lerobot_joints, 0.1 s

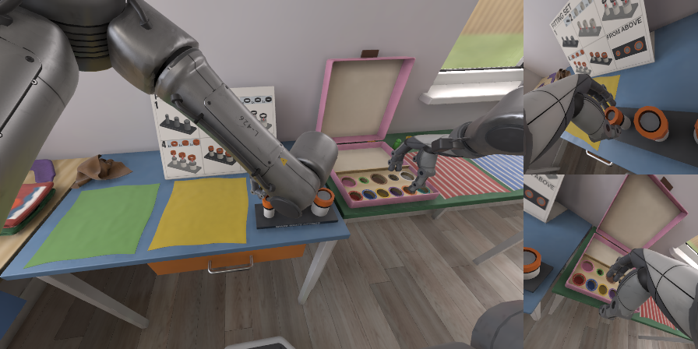R joints 118 118 -111 128 -101 62 -134, 444 -422 917, 0 0 -100, 99 -17 0, 60, tips 12 13 134, 26 89 135, 7 89 136, -11 44 71. L joints 124 18 -104 122 89 -80 159, 481 -86 843, 0 0 -100, -82 -57 1, 40, tips 14 -23 134, 25 -79 136, 7 -79 135, -11 -43 71. Torso joints 544. Base. Head -8 42. Camera 137 -16 1250, 74 -10 -67, -14 -99 0
{"right_j1.pos": 117.7, "right_j2.pos": 117.6, "right_j3.pos": -111.3, "right_j4.pos": 128.3, "right_j5.pos": -101.1, "right_j6.pos": 61.7, "right_j7.pos": -133.7, "right_grip.pos": 58, "right_thumb_x.pos": 12.3, "right_thumb_y.pos": 12.6, "right_thumb_z.pos": 134.0, "right_index_x.pos": 26.0, "right_index_y.pos": 89.0, "right_index_z.pos": 135.4, "right_middle_x.pos": 6.7, "right_middle_y.pos": 88.9, "right_middle_z.pos": 135.7, "right_ring_x.pos": -10.7, "right_ring_y.pos": 43.8, "right_ring_z.pos": 70.9, "left_j1.pos": 123.8, "left_j2.pos": 17.9, "left_j3.pos": -104.1, "left_j4.pos": 121.9, "left_j5.pos": 88.8, "left_j6.pos": -80.2, "left_j7.pos": 159.0, "left_grip.pos": 38, "left_thumb_x.pos": 14.0, "left_thumb_y.pos": -22.8, "left_thumb_z.pos": 133.9, "left_index_x.pos": 25.5, "left_index_y.pos": -78.5, "left_index_z.pos": 135.5, "left_middle_x.pos": 6.7, "left_middle_y.pos": -78.6, "left_middle_z.pos": 135.3, "left_ring_x.pos": -10.6, "left_ring_y.pos": -43.4, "left_ring_z.pos": 71.1, "t1.pos": 544.3, "forward.pos": 0.0, "left.pos": 0.0, "turn_left.pos": 0.0, "pan.pos": -8.0, "tilt.pos": 41.9}

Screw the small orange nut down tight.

{"right_j1.pos": 117.7, "right_j2.pos": 117.6, "right_j3.pos": -111.4, "right_j4.pos": 128.2, "right_j5.pos": -101.1, "right_j6.pos": 61.7, "right_j7.pos": -133.8, "right_grip.pos": 58, "right_thumb_x.pos": 12.0, "right_thumb_y.pos": 12.2, "right_thumb_z.pos": 134.5, "right_index_x.pos": 26.0, "right_index_y.pos": 89.3, "right_index_z.pos": 135.4, "right_middle_x.pos": 6.5, "right_middle_y.pos": 89.3, "right_middle_z.pos": 135.6, "right_ring_x.pos": -11.2, "right_ring_y.pos": 43.0, "right_ring_z.pos": 70.6, "left_j1.pos": 123.9, "left_j2.pos": 17.6, "left_j3.pos": -104.2, "left_j4.pos": 121.7, "left_j5.pos": 89.0, "left_j6.pos": -80.4, "left_j7.pos": 158.8, "left_grip.pos": 37, "left_thumb_x.pos": 13.9, "left_thumb_y.pos": -24.4, "left_thumb_z.pos": 133.9, "left_index_x.pos": 25.5, "left_index_y.pos": -76.5, "left_index_z.pos": 135.5, "left_middle_x.pos": 6.7, "left_middle_y.pos": -77.2, "left_middle_z.pos": 135.3, "left_ring_x.pos": -10.6, "left_ring_y.pos": -43.3, "left_ring_z.pos": 70.6, "t1.pos": 544.3, "forward.pos": 0.0, "left.pos": 0.0, "turn_left.pos": 0.0, "pan.pos": -7.8, "tilt.pos": 41.8}
